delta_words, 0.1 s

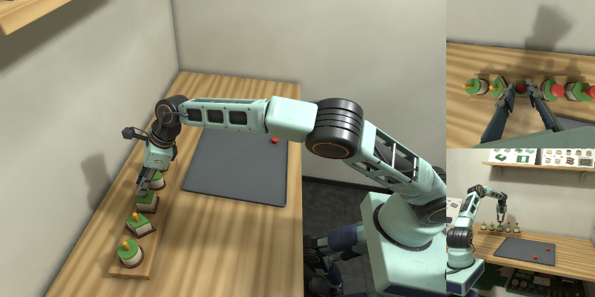R -233 637 476, -43 90 -10, -22 0 98, 28. Base. Camera 1606, 1 71 70, 100 -1 0

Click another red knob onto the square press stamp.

R down 5 close 28 B500500500
